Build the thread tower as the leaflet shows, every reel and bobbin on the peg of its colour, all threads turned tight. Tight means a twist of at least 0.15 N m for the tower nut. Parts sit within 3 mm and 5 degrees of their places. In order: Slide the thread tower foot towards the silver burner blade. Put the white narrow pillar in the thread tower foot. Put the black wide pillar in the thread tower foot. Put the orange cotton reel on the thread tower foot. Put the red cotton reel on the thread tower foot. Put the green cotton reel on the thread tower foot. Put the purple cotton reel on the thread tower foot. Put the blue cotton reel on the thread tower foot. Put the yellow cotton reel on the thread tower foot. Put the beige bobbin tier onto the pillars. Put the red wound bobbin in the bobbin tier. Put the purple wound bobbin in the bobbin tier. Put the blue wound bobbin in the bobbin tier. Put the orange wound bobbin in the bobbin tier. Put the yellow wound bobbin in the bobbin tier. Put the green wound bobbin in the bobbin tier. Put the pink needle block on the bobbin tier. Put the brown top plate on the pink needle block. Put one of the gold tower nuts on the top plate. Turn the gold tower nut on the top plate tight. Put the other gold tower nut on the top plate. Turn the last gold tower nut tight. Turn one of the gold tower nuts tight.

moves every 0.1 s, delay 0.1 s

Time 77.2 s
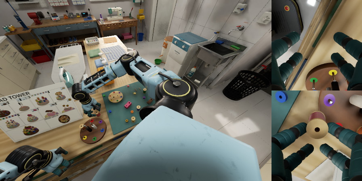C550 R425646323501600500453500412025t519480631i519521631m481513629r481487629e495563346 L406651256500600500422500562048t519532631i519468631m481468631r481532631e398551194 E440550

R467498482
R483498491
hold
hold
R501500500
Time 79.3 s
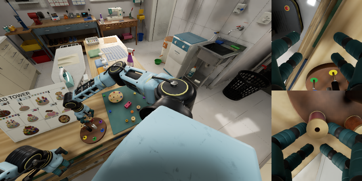C550 R414656318500600500453500412024t519480631i519521631m481513629r481487629e482570336 L406651256500600500422500562048t519532631i519468631m481468631r481532631e398551194 E440550

Rt500499500i500501500m500501500r500499500
Rt500497500i500503500m500503500r500496500
Rt500495500i500505500m500506500r500494500
R501498499t500493500i500507500m500511502r500490502
R502489499t500495500i500503500m500511502r500490502
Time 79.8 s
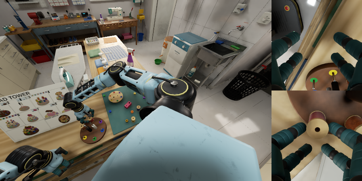C550 R414656318500600500453500412032t519476631i519525631m481516629r481483629e482570336 L406651256501600500422501562048t519532631i519468631m481468631r481532631e399551194 E440550

R503479500r500492502
R510467505500502500500m500505501r500495501e510481514
R519461512500503500500e520477521
R533467522500505500500r500498500e532478527
R546479530500506500500m500501500
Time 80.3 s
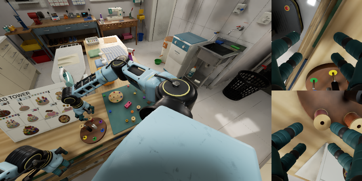C550 R417646320499600500451500413039t519473631i519527631m481526631r481474631e486565340 L406651256501600500422501562048t519532631i519468631m481468631r481532631e399551194 E440550

R555492536500507500500m500501500
R559499538500508499500
R560503539500508499500
R560505539500508499500
R560506539500508499500
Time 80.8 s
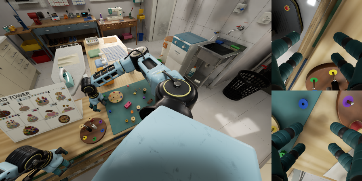C550 R438643335499600500442500418039t519473631i519527631m481527631r481473631e506561351 L406651256501600500422500562048t519532631i519468631m481468631r481532631e398551194 E440550

R559506538500508499500e556492507
R559505538500508499500
R559505538500508499500
R559505538500508499500
R559505538500508499500
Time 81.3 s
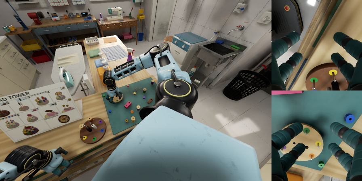C550 R462645351499600500434500425039t519473631i519527631m481527631r481473631e530558354 L406651256501600500422501562048t519532631i519468631m481468631r481532631e398551194 E440550

R559505538500508500500
R558505538500508500500
R558505538500508500500
R558505538501508499500
R558505538501508499500
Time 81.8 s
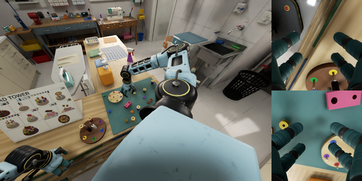C550 R486648368499600499426499433039t519473631i519527631m481527631r481473631e549556350 L406651256500600500422500562048t519532631i519468631m481468631r481532631e398551194 E440550

R558505538501507499500
R558505538500507500500
R557504537500507500500
R549503531501507500500
R537502524501505499500
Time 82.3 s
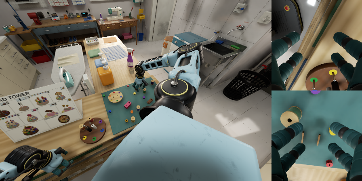C550 R509650384499600499419499441039t519473631i519527631m481527631r481473631e560553345 L405651256500600500422500562048t519532631i519468631m481468631r481532631e398551194 E440550

R522501514501503499500
hold
hold
R501499499
hold
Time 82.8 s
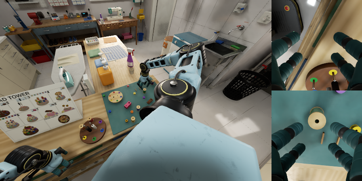C550 R516651389500600500417500444039t519473631i519527631m481527631r481473631e562553344 L405651256500600500422501562048t519532631i519468631m481468631r481532631e398551194 E440550

hold
R500507497
R500514497
R500519497
R500519498
R501513498
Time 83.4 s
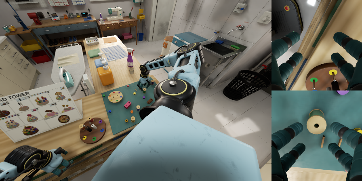C550 R516655389500600500417500444039t519473631i519527631m481527631r481473631e560554345 L405651256500600500422500562048t519532631i519468631m481468631r481532631e398551194 E440550

hold
hold
Rt500505500i500495500m500495500r500505500
hold
R500499499t500505500i500495500m500495500r500505500
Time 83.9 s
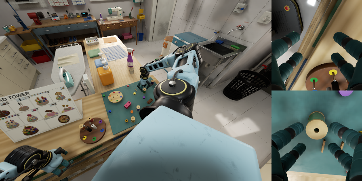C550 R516658388500600500417500444034t519475631i519525631m481525631r481475631e558554346 L405651256500600500422500562048t519532631i519468631m481468631r481532631e398551194 E440550

Rt500505500i500495500m500495500r500505500
Rt500502499i500497499m500497499r500503499
Rt500507498i500490497m500491497r500509497
Rt500511496i500483494m500485494r500515494
Rt500513496i500480493m500482494r500518494
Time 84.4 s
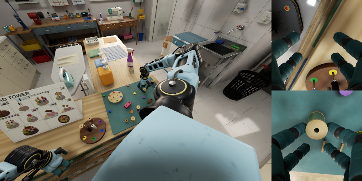C550 R516658389500600500417500444024t519480631i519520631m481517629r481483630e558554346 L405651256500600500422501562048t519532631i519468631m481468631r481532631e398551194 E440550

Ri500481493m500487495r500513495
Rt500512496i500481493m500493498r500507498
Rt500510497i500484495m500498500r500502500
Rt500509498i500486496m500501501r500499501
Rt500507498i500488496m500502501r500498501
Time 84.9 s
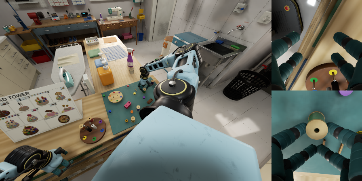C550 R516658389500600500417500444023t519481630i519520631m481507627r481493627e558554346 L405651256500600500422500562048t519532631i519468631m481468631r481532631e398551194 E440550

Rt500506498i500490497m500504501r500496501
Rt500504499i500492498m500505502r500495502
R499494497t500503499i500495498m500507502r500493502
R496486493
R487478483500501500500t500504499i500493498m500502501r500498501
R474474469t500506498i500489497m500497499r500503499
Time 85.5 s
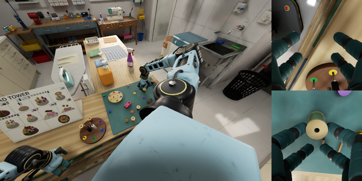C550 R516657388500600500417500444024t519480631i519520631m481513629r481486629e559554345 L405651256500600500422501562048t519532631i519468631m481468631r481532631e398551194 E440550

R463475457500502500500t500509497i500485495m500492497r500508497
R457477450
R454480447i500486496
R454481446500502501500t500508498i500487496m500499500r500501500
R454482446t500507498i500489496m500502501r500498501
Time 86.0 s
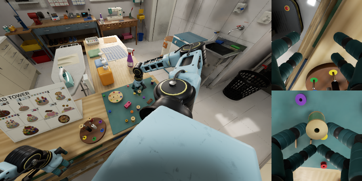C550 R502647372500600501416501446023t519481630i519520631m481507627r481492627e561552344 L405651256500600500422501562048t519532631i519468631m481468631r481532631e398551194 E440550

R454482446499502501500t500506499i500490497m500503502r500497502
R454482446t500505499i500491498m500504502r500496502
R453482446499502500500i500492498m500504502r500496502e467507517
R453482446t500504499i500493498m500504501r500496501e460506517
R454482445t500503499i500495498m500504501r500496501e454505516
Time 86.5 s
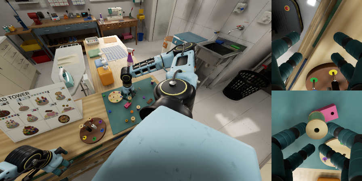C550 R483640351500600500415500448024t519480631i519520631m481511629r481489629e553555348 L405651256500600500422500562048t519532631i519468631m481468631r481532631e398551194 E440550

R454482446500501500500i500496499m500504501r500496501e449503515
R455482446i500495499
R454482446500502500500t500505499i500492498m500499500r500501500
R454482445t500506499i500489497m500496499r500504499
R454482445499502501500t500507498m500495498r500505498
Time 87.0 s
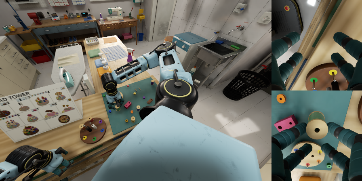C550 R464633329500600501414501450024t519480631i519521631m481515630r481485630e533556354 L406651256500600500422500562048t519532631i519468631m481468631r481532631e398551194 E440550

R454482446499502501500t500506499i500490497m500497499r500503499
R454483446t500504499i500492498m500501500r500499500e433499489
R454484445t500503499i500494498m500504501r500497501
R455492446500502501500t500503499i500495498m500505501r500495501
R456504447t500502499i500496499m500504501
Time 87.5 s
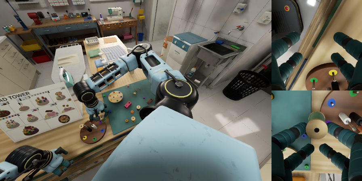C550 R445626307500600500412501452024t519480631i519520631m481512629r481488629e505557351 L406651256500600500422500562048t519532631i519468631m481468631r481532631e398551194 E440550

R461522454t500503499
R470541464499501501500t500505499i500492498m500498500r500502500
R482550477t500508498i500488496m500493498r500507498e473523477
R492549488t500509497i500486495m500492497r500508497e486520485
R498536496t500507498i500488496m500495498r500505498e494515491
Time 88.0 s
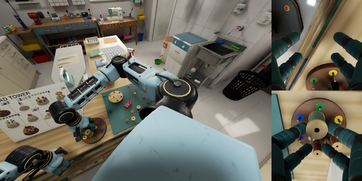C550 R430636290501600500411501454024t519481631i519520631m481514629r481486629e485563340 L406651256500600500422500562048t519532631i519468631m481468631r481532631e399551194 E440550

R501521500t500505498i500491497m500501500r500499500
Rt500504499i500493498m500504502r500496502
Rt500503499i500494498m500506502r500494502
hold
hold
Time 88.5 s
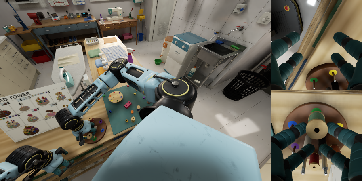C550 R429645289500600500411500454024t519480631i519520631m481512629r481488629e483567338 L406652256500600500422500562048t519532631i519468631m481468631r481532631e398551194 E440550

Rt500505499i500492498m500499500r500501500
Rt500507498i500489497m500496499r500504499
R502500500t500508498i500488496m500494498r500506498
R502500501t500507498m500496499r500504499
Rt500506498i500490497m500499500r500501500
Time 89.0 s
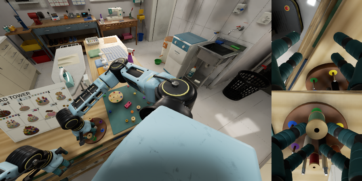C550 R429646289500600500411500454023t519481631i519520631m481511628r481489628e484567338 L406652256501600500422500562048t519532631i519468631m481468631r481532631e398551194 E440550

Rt500504499i500492498m500503501r500497501
Rt500503499i500494498m500505501r500495501
Ri500495499m500505502r500495502
Rt500503499i500496499m500504501r500496501
R501500499t500505499i500492498m500499500r500501500
